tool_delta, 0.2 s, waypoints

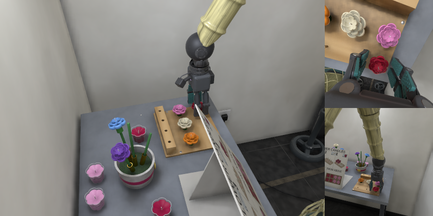R 98 632 747, 1 100 -1, -21 1 98, 62. Camera 671, -3 65 76, 100 4 0

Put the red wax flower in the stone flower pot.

R500500507500500500500
